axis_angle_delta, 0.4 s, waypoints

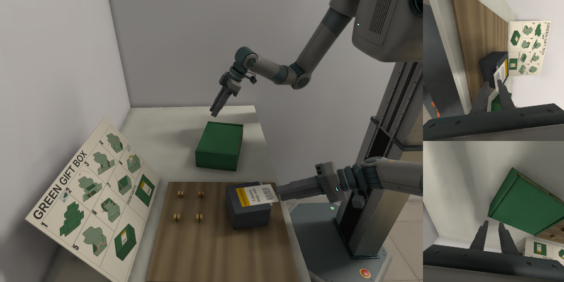R 618 -139 140, 50 7 -86, -13 99 0, 30. L 419 309 93, 86 -20 -47, 49 8 87, 24. Base. Camera 635 897 689, 0 -83 -56, -100 1 -1

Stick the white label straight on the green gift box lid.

right position: 0.0 -0.1 0.1
left position: 2.1 -0.5 -0.1
base: 0.0 0.0 0.0
